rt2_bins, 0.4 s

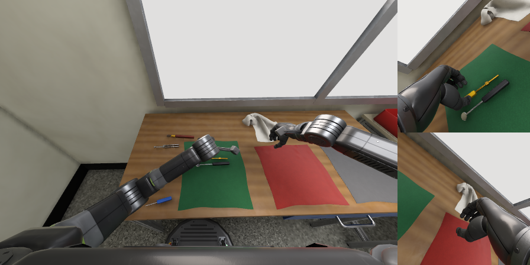R 425 -339 972, 0 1 -100, 100 -2 0, 26, tips 15 27 125, 21 67 125, 4 67 125, -13 67 122, -27 70 109. L 420 -52 889, 0 0 -100, -99 11 0, 29, tips 15 -25 124, 21 -69 125, 4 -69 125, -13 -70 122, -27 -72 109. Base. Head 0 49. Camera 72 -3 1444, 66 0 -76, 0 -100 0

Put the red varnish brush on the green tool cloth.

0 128 128 128 128 128 128 187 128 128 128 128 128 128 128 128 128 128 128 128 128 128 128 159 160 139 128 128 124 176 128 128 128 128 128 128 128 128 128 128 128 128 128 128 128 128 128 128 128 128
